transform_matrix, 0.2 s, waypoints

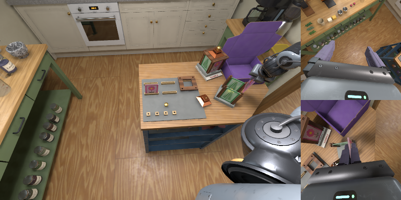R 28 -788 223, 1 -52 -86, -100 -2 0, 7. L 429 400 488, 64 -4 -77, -8 -100 -2, 94. Base. Head -54 59. Camera 200 -55 803, 30 -42 -86, -81 -59 0
right matrix: 0.020 -1.000 0.014 0.028 -0.857 -0.024 -0.515 -0.788 0.515 -0.001 -0.857 0.223; gripper: 0.007
left matrix: 0.764 -0.080 0.640 0.429 -0.074 -0.997 -0.036 0.400 0.641 -0.020 -0.767 0.488; gripper: 0.094
base: 0.000 0.000 0.000
head: -0.941 1.029

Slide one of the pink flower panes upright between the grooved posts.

right matrix: 0.020 -1.000 0.014 0.029 -0.857 -0.024 -0.515 -0.788 0.516 -0.002 -0.857 0.218; gripper: 0.000
